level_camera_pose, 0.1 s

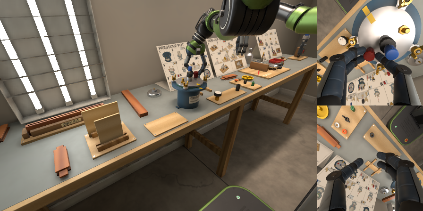R 445 185 902, 0 100 0, -15 0 -99, 30, tips 0 -24 145, 12 23 147, -12 23 146. L 181 252 772, 9 100 -1, -99 9 13, 20, tips 0 19 145, 12 -17 147, -12 -18 147. Base. Camera 428, -2 50 87, 100 4 0
R611546475500600500485500401030t500500500i500500500m500500500 L545563443509600499401509513020t500500500i500500500m500500500 B500500500

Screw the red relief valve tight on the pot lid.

Rt500499500 L545563443509600499401509510004t500496500i500503500m500502499
